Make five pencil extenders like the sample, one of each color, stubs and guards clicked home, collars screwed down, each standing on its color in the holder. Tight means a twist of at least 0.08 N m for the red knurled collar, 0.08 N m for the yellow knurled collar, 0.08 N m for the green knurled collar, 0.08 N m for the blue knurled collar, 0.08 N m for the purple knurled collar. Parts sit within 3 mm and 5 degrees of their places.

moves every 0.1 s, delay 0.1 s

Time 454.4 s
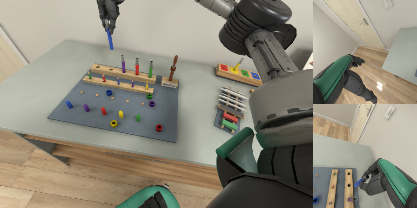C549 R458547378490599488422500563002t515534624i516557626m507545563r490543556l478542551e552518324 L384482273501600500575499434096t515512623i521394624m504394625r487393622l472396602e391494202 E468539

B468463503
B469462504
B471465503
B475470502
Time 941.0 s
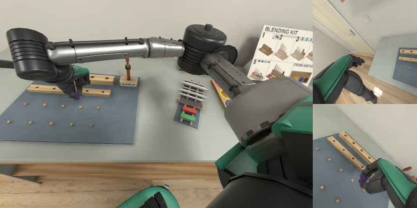C549 R444578324494600499483500598005t515537624i524557625m506557626r490543556l478542551e534533325 L384483274501600500575499434096t515512623i521394624m504394625r487393622l472396602e390494200 E468539

R552488526500506499500e549496505
R551488525500506499500e549496501
R551489525500506499500e550496498
R551489525500506499500e548496494
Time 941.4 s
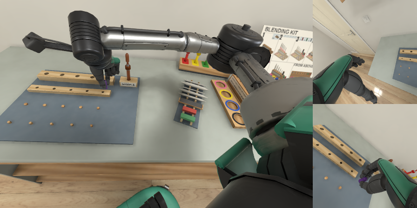C549 R465573335494600500491499600005t515537624i524557625m506557626r490543556l478542551e555531325 L384483274501600500575500434096t515512623i521394624m504394625r487393622l472396602e390494201 E468539

R551489526500507499500e548497491
R550488526500507500500e547496487
R551490525499506500500
R551489525500506499500
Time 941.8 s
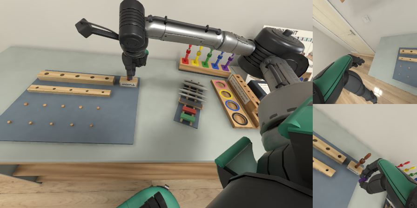C549 R487569346494600500501500600005t515537624i524557625m506557626r490543556l478542551e575531320 L384483274500600500575500434096t515512623i521394624m504394625r487393622l472396602e390494200 E468539

R551491525500506499500
R550490526500506500500
R550490526500506500500
R551490525500506499500
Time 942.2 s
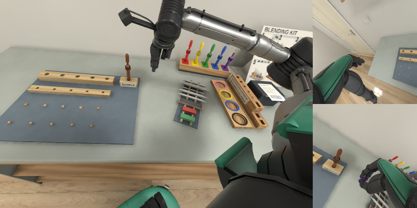C549 R508565357494600501509500600005t515537624i524557625m506557626r490543556l478542551e591531311 L384483274501600500575499434096t515512623i521394624m504394625r487393622l472396602e390494200 E468539

R551491525500506499500
R551491525500506500500
R551491526500506500500
R551491525500506499500
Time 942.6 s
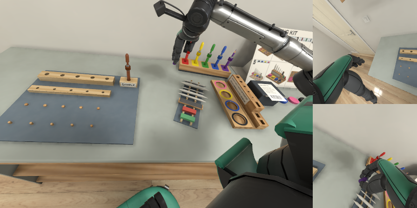C549 R530561368495600501518500598005t515537624i524557625m506557626r490543556l478542551e602531301 L384483274501600500575499434096t515512623i521394624m504394625r487393622l472396602e390494200 E468539

R551491525500507499500
R550491526501507500500
R550492526501506500500
R551492525501506500500
